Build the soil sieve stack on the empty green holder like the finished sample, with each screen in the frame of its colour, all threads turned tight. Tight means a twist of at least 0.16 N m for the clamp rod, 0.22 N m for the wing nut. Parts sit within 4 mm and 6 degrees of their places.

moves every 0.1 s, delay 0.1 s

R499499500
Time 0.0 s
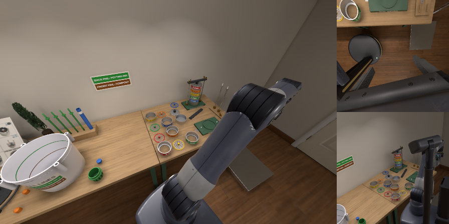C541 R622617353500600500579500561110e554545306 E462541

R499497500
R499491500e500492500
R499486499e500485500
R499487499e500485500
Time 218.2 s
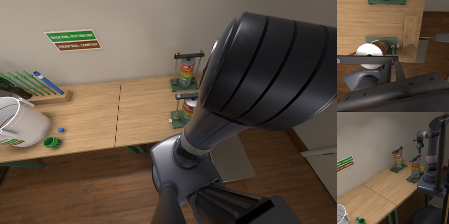C560 R556612344500600501591500542015e522522273 E477561

R501503500
R500504500
R500503500
hold
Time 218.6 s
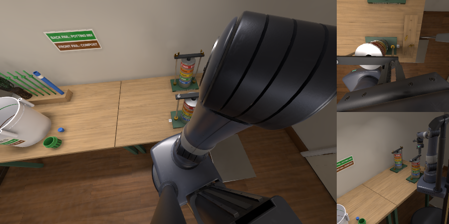C560 R556613344500600500591500542015e522522274 E477561

hold
R500500500
hold
R500501500
R500505500
R500509500
R500508500
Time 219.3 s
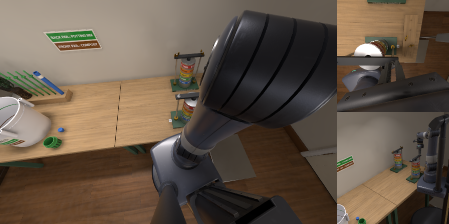C560 R556614344500600500591500542015e523522275 E477561

R500505500
hold
hold
hold
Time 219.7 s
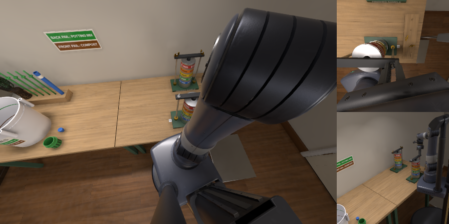C560 R556617344500600500591500542015e523522275 E477561

R500500501500500500510
hold
hold
hold
R500493500
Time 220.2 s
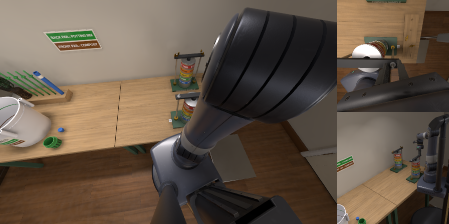C560 R556617345500600500591500542025e523522276 E477561

R500481500
R504474501500498500500
R512475503500493500500
R525489505500487500509
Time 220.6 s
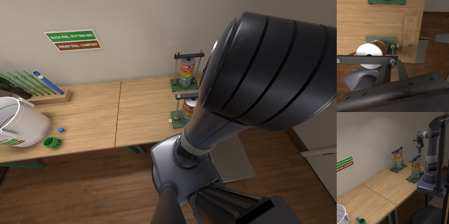C560 R556610345500600501590500544025e522522273 E477561

R539506508499481499500
R545525509499476499500
R543541509500470500500
R536552508500466500500
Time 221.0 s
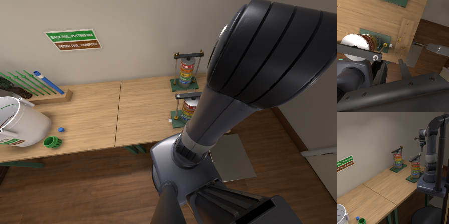C560 R571612348500600500575500566034e528522283 E477561

R530559507500463499500
R523563505500462499500
R516564503500462499500
R512566503501463499500
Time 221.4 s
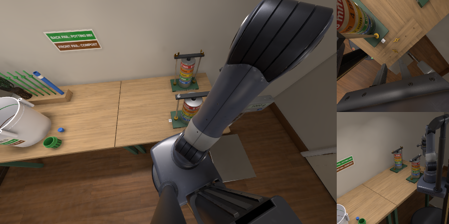C560 R585636351500600500530500595034e542527299 E477561

R508565502501467499500
R505561501500471499500
R502552501500477499500
R501540500500484500500
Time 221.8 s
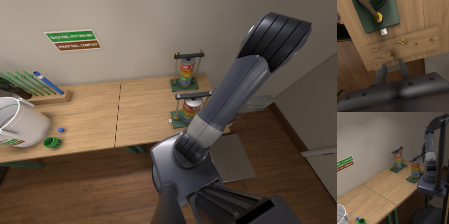C560 R589665352500600500479500598034e557538314 E477561

R500528499500491500500
R500517500501495499500
R499506500
R499500500500500500500
